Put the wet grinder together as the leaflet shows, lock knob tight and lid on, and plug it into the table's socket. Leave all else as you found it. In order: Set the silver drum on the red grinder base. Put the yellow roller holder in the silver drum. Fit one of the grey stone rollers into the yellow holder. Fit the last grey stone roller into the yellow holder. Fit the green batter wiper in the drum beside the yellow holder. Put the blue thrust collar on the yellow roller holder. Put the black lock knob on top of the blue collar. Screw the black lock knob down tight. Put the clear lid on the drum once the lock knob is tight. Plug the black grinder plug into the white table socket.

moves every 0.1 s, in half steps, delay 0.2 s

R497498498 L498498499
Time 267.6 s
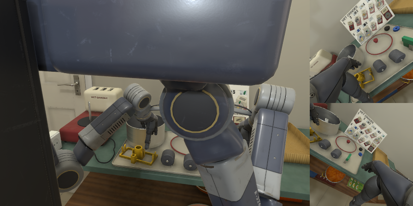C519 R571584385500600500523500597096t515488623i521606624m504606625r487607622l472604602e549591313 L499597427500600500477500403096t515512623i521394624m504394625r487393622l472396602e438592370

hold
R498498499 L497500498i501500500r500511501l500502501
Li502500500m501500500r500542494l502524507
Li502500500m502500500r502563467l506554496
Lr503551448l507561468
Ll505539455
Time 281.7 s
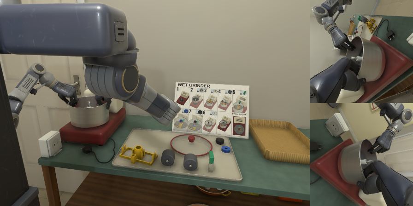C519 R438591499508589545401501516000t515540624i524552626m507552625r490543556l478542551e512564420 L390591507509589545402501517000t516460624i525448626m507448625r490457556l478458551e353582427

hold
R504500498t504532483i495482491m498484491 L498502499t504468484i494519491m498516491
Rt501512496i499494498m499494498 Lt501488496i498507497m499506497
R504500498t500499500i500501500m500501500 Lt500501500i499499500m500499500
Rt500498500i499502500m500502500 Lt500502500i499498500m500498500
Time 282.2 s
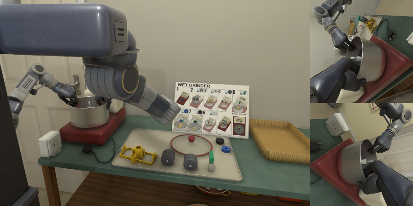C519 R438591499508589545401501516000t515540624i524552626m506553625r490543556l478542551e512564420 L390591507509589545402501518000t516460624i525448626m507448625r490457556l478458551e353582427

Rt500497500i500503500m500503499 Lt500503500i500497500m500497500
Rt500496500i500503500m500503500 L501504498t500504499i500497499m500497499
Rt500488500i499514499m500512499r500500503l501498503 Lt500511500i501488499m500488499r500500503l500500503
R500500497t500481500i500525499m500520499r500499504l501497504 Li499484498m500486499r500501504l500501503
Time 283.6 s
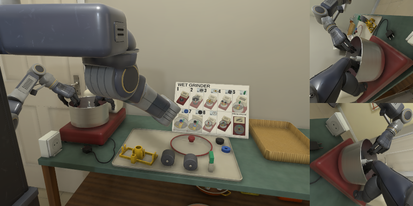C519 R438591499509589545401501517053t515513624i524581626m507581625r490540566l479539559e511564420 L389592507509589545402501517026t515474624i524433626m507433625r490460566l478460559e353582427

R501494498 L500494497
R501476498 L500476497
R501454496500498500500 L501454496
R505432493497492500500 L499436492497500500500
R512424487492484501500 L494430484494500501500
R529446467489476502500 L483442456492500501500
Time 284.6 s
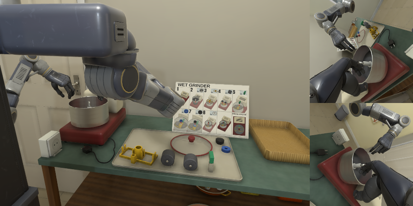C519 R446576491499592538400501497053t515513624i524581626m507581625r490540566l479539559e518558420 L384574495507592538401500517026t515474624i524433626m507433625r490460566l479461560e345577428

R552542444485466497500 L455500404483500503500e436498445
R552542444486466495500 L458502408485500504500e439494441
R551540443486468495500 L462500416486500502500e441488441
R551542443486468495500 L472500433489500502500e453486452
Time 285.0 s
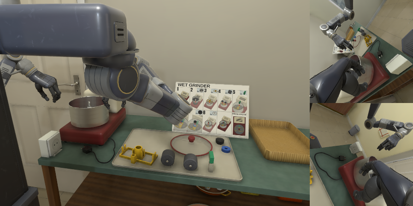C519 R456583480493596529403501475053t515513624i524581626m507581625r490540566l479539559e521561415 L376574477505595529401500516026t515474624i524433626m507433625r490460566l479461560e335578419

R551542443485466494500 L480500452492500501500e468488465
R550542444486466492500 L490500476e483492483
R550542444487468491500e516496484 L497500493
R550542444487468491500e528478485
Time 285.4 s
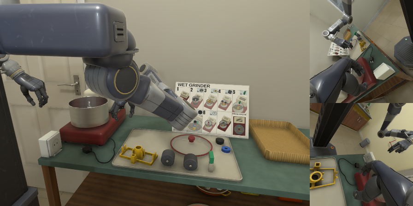C519 R468593465491598515415500448053t515513624i524581626m507581625r490540566l479539559e525563409 L369574461503598522401499516026t515474624i524433626m507433625r490460566l479461560e325575407

R548540446489468492500e537460490
R543544450490468490500e533456494
R537546455491472491500e518472498
R524542470493478493500e503492502
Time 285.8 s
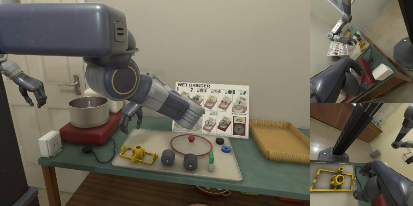C519 R479603454495600505430500428053t515513624i524581626m507581625r490540566l479539559e533556406 L369574461503598521401499516026t515474624i524433626m507433625r490460566l479461560e325575407

R513532485495484494500
R505516493
R500504497
hold
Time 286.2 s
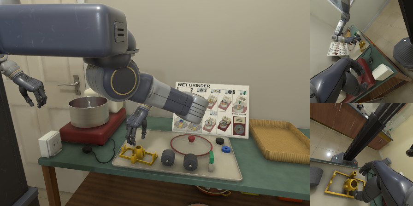C519 R484610448500600500441500419053t515513624i524581626m507581625r490540566l479539559e533555406 L369574461503598521401499516026t515474624i524433626m507433625r490460566l479461560e325575407

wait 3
R501500498
L502500497
hold
hold
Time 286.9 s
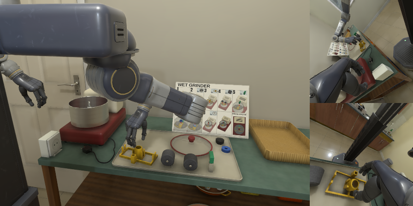C519 R484611448500600500442500419053t515513624i524581626m507581625r490540566l479539559e533556406 L369574461503598521401499516026t515474624i524433626m507433625r490460566l479461560e325575407

hold
R502516501500498500500t500505500i500495500m500495500
R502534501
R500540500t500505500i500495500m500495500
R500536500t500504500i500494500m500495500
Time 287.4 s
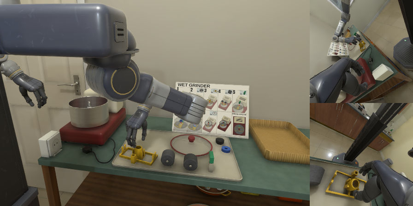C519 R485613448500600500442500418052t515514624i524580626m507580625r490540566l479539559e532556406 L369574461503598521401499516026t515474624i524433626m507433625r490460566l479461560e325575407

R501520498t500504500i500494500m500495500
Rt500504500i500494500m500495500
Rt500504500i500494500m500495500
Rt500504500i500494500m500495500
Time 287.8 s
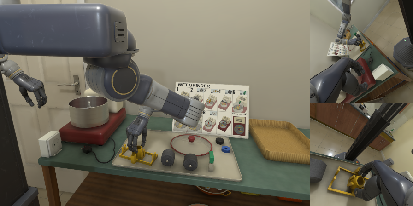C519 R485620449500600500442500418037t515520624i524572626m507572625r490540566l479539559e530559406 L369574461503598521401499516026t515474624i524433626m507433625r490460566l479461560e325575407

Rt500499500i500496500m500497500
Rt501516496i499492498m499493497r500500499l500501499
Rt503534488i498485494m499485493r500500497l501501498
R501496498t505546479i497479491m499480490l501500497
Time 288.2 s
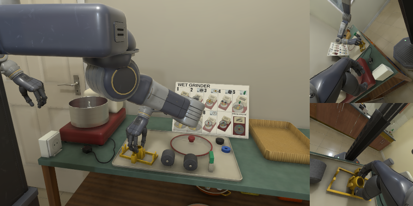C519 R485620449500600500442500418032t515521625i524567626m507569626r490540566l479539559e530559406 L369574461503598521401499516026t515474624i524433626m507433625r490460566l479461560e325575407

R500478497t505543481i497479492r500500497l501500497
R500452497t505543481i496477492m499479491r500500497e511478505
R500428497500504500500r500500497l500500498e521456508
R500414500500510500500r500500497l500500498e525444506
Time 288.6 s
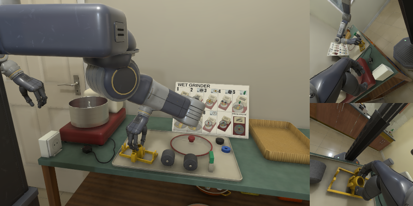C519 R485617449500600500442500418027t515525624i524566625m506568625r490540562l479539556e531559406 L369574461503598521401499516026t515474624i524433626m507433625r490460566l479461560e325575407

R498424499500520500500t505542480l500501498e522460496
R494438501500530500500i498476491r500501497l500501498e518480486
R492446504500536500500e513490485
R490448507500538500500e511490488
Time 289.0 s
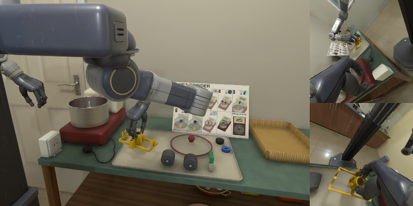C519 R484600449500600500434500425027t515525624i523567626m504567625r490540559l479540553e536549406 L369574461503598521401499516026t515474624i524433626m507433625r490460566l479461560e325575407

R485452511500536500500r500501499l500501499e509492491
R478452514502536501500e506488499
R476456517500536500500e506488499
R474460519499536502500r499501499l500501499e502488504
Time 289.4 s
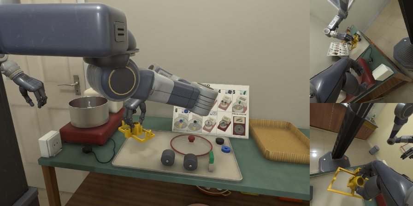C519 R481589451500600500415500447026t515526624i525566625m505568625r490541557l478541552e539547404 L369574461503598521401499516026t515474624i524433626m507433625r490460566l479461560e325575407

R469464522500536500500e498494506
R467466523500536500500e493504510
R464470526502536501500
R463474528502536501500
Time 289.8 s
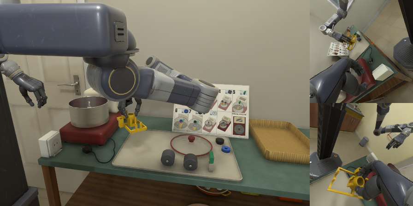C519 R474580457500600500403500475026t515526624i525566625m505568625r490542556l478542551e539545405 L369574461503598521401499516026t515474624i524433626m507433625r490460566l479461560e325575407

R463478528500536500500
R461480526500536500500
R460482528502536501500
R460482528502536501500e494480518
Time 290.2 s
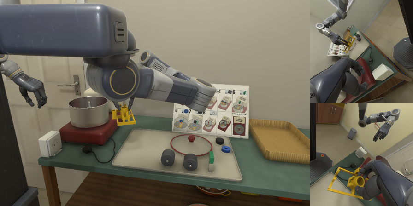C519 R467576463500600500400500500026t515526624i525566625m505568625r490542556l478542551e538544407 L369574461503598521401499516026t515474624i524433626m507433625r490460566l479461560e325575407

R460482528500536500500e492478521
R460482528500536500500e488482523
R462482529502538501500e487480525
R462482529502538501500
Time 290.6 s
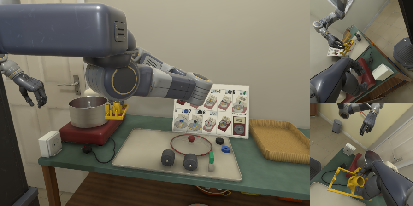C519 R458572469500600500404500527026t515526624i525566625m505568625r490542556l478542551e536541411 L369574461503598521401499516026t515474624i524433626m507433625r490460566l479461560e325575407

R460482528500536500500
R460484528500536500500
R462484529500536500500t504542480i495476490r500501500
R462482529500536500500
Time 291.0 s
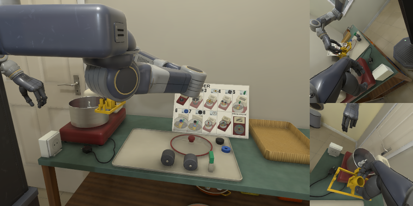C519 R449569476500600500415500553026t515526624i525566625m505568625r490542556l478542551e532536417 L369574461503598521401499516026t515474624i524433626m507433625r490460566l479461560e325576407

R461482526500536500500e467462536
R461482526502536501500
R462482529502538501500
R462482529500538500500
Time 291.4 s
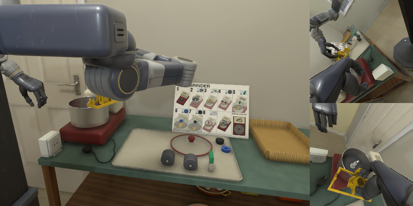C519 R440565483500600499432501574027t515525624i521567625m504567625r490543556l478542551e526529425 L369574461503598521401499516026t515474624i524433626m507433625r490460566l479461560e325575407

R460482528500536500500
R460484528503536500500
R460486528503536500500
R462488529500536500500e435472529
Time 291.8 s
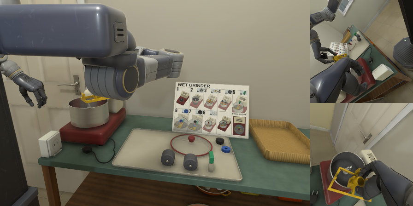C519 R431562490500600500456500590027t515525624i521567625m504567625r490543556l478542551e515523432 L369574461503598521401499516026t515474624i524433626m507433625r490460566l479461560e325575407

R462492529500536500500
R462496529502536501500t504542480
R461508526502536501500
R465518524500536500500
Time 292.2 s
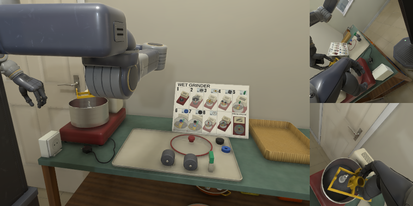C519 R422560497500600500482500598027t515525624i521567625m504567625r490543556l478542551e501518439 L369574461503598521401499516026t515474624i524433626m507433625r490460566l479461560e325575407

R474530519500536500500
R485536511503532500500
R495532504503524500500
R500522500500518500500t504541481
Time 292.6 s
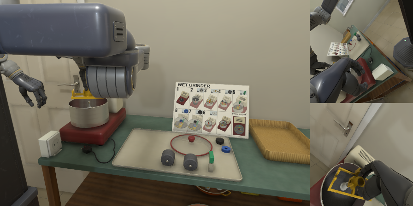C519 R414566503500600500509500600027t514525624i521567625m504567625r490543556l478542551e486518442 L369574461503598521401499516026t515474624i524433626m507433625r490460566l479461560e325575407

R502510497
hold
hold
hold
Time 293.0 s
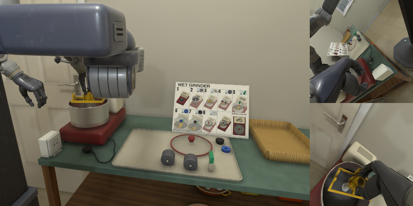C519 R414570503500600500520500598027t513525624i521567625m504568625r490543556l478542551e481521443 L369574461503598521401499516026t515474624i524433626m507433625r490460566l479461560e325575407

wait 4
R500514497502502501500e494502501
R497532500503502502500e497512500
R498540499e497518500
R501538498
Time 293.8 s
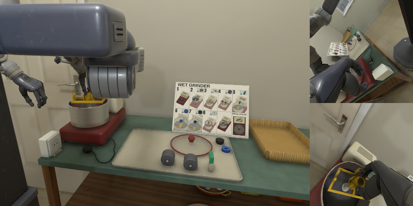C519 R414573503500600501521499598027t513525624i521567625m504568625r490543556l478542551e480522443 L369574461503598521401499516026t515474624i524433626m507433625r490460566l479461560e325576407

R502536497
R502536497
R502542497
R502544497
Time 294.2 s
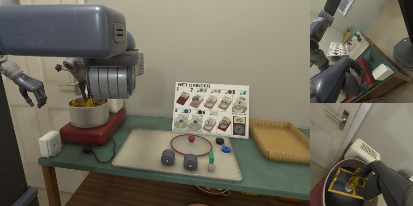C519 R413581503499600501521499598027t513525624i521567625m504568625r490543556l478542551e480527443 L369574461503598521401499516026t515474624i524433626m507433625r490460566l479461560e325576407

R501536498
R501522498
R502510497
hold
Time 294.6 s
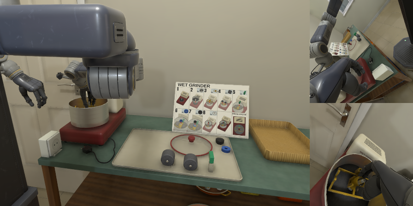C519 R413590503499600501521499598027t513525624i521567625m504568625r490543556l478542551e480531442 L369574461503598521401499516026t515474624i524433626m507433625r490460566l479461560e325576407

hold
hold
Rt502532488i499481494m501483493 Lt500505500i500495500m500495500
Rt500512497i500493498m501494498 Lt500513500i500487500m500487500
Rt500499500i500501500m500501500 Lt500521500i500479500m500479500
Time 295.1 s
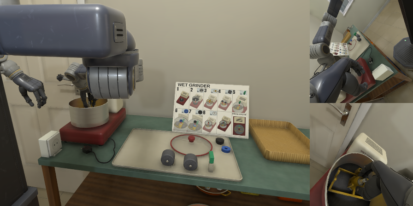C519 R413591503499600501521499598027t513525624i521567625m504568625r490543556l478542551e480531442 L369574461503598521401499516026t515474624i524433626m507433625r490460566l479461560e325576407

Rt500498500i499502500m500502500 Lt500521500i500480500m500480500
Rt500498500i499503500m499503500
Rt500497500i499504500m500504500
Rt501490500i501511500m501511500r500499502l501498503
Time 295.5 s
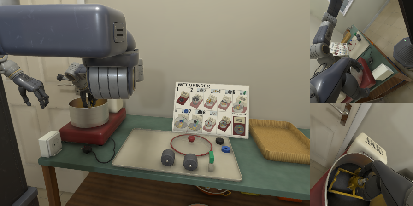C519 R413591503499600501521499598032t513523624i522569626m504569625r490543556l478542551e480531442 L369574461503598521401500516065t515493624i524413626m507413625r490460566l479461560e325576407

Rt502492500i502510500m502509500r500498506l500499503
Rt502495500i502505500m502504500r500499504l500499504
Rt501500500r500499503l500499502
Ri501499500r500500502l501497504
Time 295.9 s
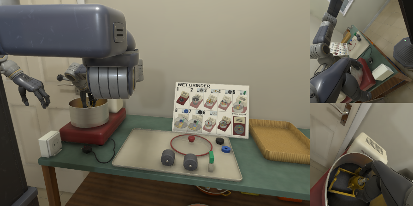C519 R413591503499600501521499598049t514515624i522578626m504579625r490541559l478541553e480532442 L369574461503598521401499516077t515499624i524408626m507408625r490460566l479461560e325576407

Rl501498503
Rr500500502l501499503
Rr500500502
R501494498r500500502
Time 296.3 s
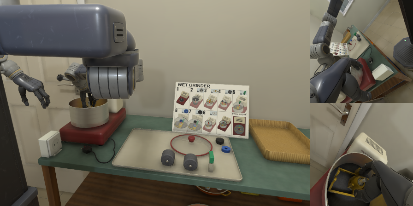C519 R413591503499600501521499598049t515515624i524579626m506578625r490541563l479538557e480532442 L369574461503598521401499516077t515499624i524408626m507408625r490460566l479461560e325576407

R501476498r500500502l500501501e499482502
R502452497 L505500496
R510434493500506500500 L523504492e498496499
R522428486500510500500 L547508489e491490499
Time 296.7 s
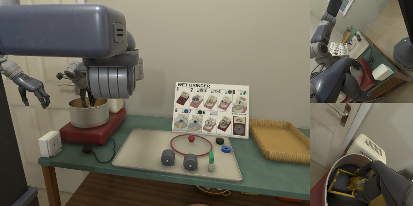C519 R413586504499600501521499598049t515515624i524579626m506578625r490541565l479539559e480528442 L369574461503598521401500516077t515499624i524408626m507408625r490460566l479461560e325576407

R549442473500516497500 L572514485e484484501
R576464459498524496500 L593520480e484480508
R594482451498528496500 L604524478e502492521
R599492448498526496500 L607524478e524508532
